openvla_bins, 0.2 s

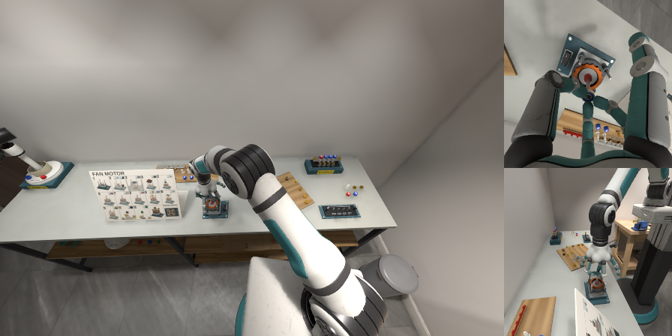R -221 154 940, 0 65 76, -91 -32 27, 16, tips 0 -15 133, 91 -29 145, 9 14 133, -10 14 133, -91 -30 145. Base. Camera 1809, 0 -65 -76

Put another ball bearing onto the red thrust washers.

128 135 135 128 128 128 2 128 128 128 128 128 128 128 128 128 128 128 128 128 128 128 128 128 128
